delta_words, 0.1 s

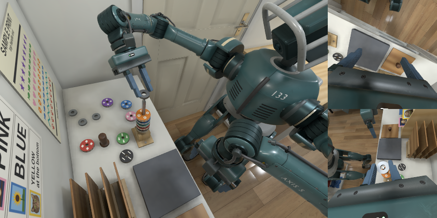R -18 352 351, 47 71 -53, -75 1 -66, 34. L 192 470 152, 0 100 0, 61 0 -79, 110. Base. Camera 637, 10 77 62, 99 -13 0

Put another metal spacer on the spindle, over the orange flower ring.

R right 1 down 12 near 1 close 8 B500500500
